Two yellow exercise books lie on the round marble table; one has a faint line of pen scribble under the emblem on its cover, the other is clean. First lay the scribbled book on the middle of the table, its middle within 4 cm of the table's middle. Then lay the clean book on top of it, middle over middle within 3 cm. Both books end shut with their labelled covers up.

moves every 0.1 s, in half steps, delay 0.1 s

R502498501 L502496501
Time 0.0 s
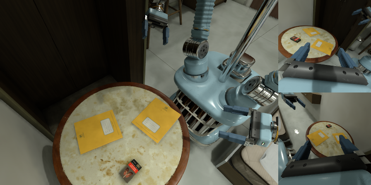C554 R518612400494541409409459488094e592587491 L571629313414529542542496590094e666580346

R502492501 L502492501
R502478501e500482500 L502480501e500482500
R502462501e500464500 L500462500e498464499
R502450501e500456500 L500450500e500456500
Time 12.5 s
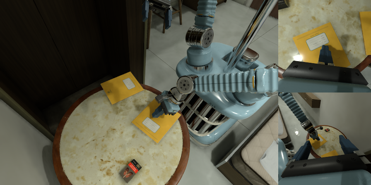C554 R518592400494541409409459488094e593567491 L518673340450586488476500597000e610582319

L479510496
L455504491499500502500
L431502485498500504500
L415502477500500504500
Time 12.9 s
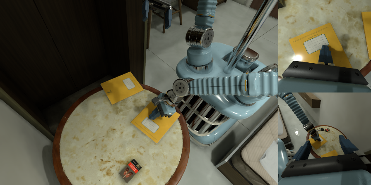C554 R518592400494541409409459488094e592567491 L511676339449585488477500597000e603587318

L405502470499500506500
L404502460499500506500
L406502455497500505500
L415502450497500505500
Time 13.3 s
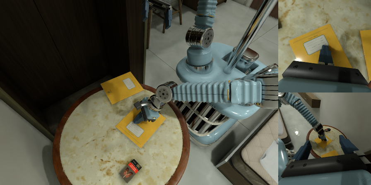C554 R518592400494541409409459488094e592567491 L494676333447584487477500597000e595595318

L425502449499500506500
L444502456
L463502468498498504500
L481502484
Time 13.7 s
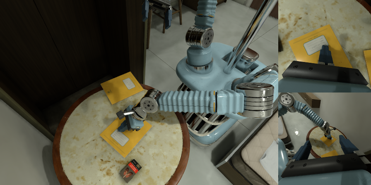C554 R518592400494541409409459488094e593567491 L478676324444582487477500597000e587606318

L495502493499500502500
hold
hold
L500494496496502500500
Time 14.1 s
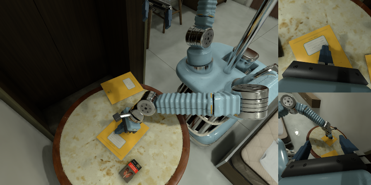C554 R518592400494541409409459488094e592567491 L476676322444581487477500597000e586608319

L501482498493504501500
L504468513487506500500
L509462531479510501500
L514470556473514500500
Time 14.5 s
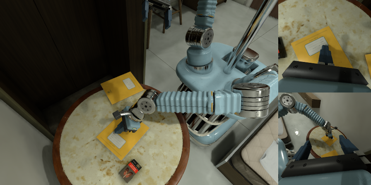C554 R518592400494541409409460488094e593567491 L476673323443581484479505598000e586605320

L521480578470516501500
L524486595469516500500e493462550
L525490600467516499515
L525494602467516499500
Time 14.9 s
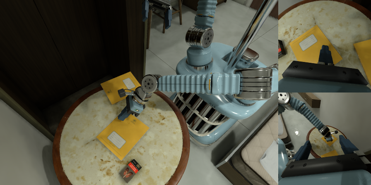C554 R518592400494541409409459488094e593567492 L480669338441576473490526596000e586596329

L525492602469518500519
L525492600469518500500
L526492603469516500505
L525492605467516499500
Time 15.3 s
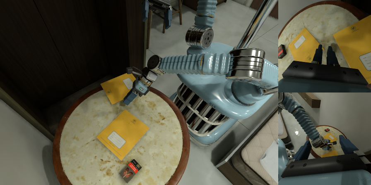C554 R518592400494541409409459488094e593567491 L485668360437568464502548588019e582591343

L525492602469516500504
L525492602469518500500
L525492605467518499505
L525492602467516499500
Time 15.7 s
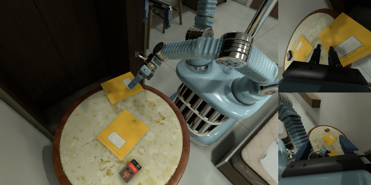C554 R518592400494541409409459488094e592567491 L490666382432559457512568573028e579590360

L525492602469516500505
L522494598468518502500
L520500584468518502507
L514512561467518499500
